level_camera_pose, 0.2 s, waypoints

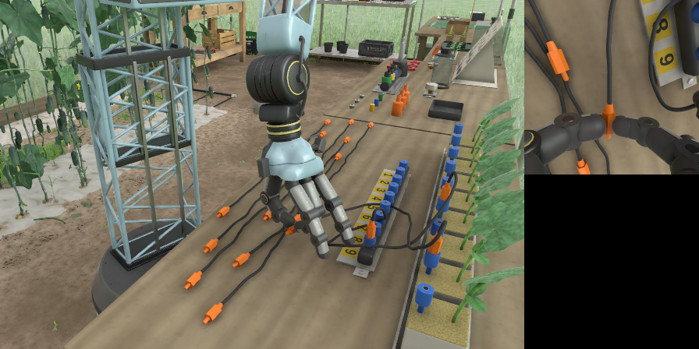R 67 447 661, 14 98 -15, 64 -21 -74, 6, tips 0 -18 158, 30 99 175, 0 11 162, -30 94 176. Base. Camera 495, 0 45 89, 100 -1 0
R517612415514598485564479426006t500500500i500500500m500500500r500500500 B500500500

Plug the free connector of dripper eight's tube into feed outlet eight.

R519615411513598483557479420000t500520486m500467474
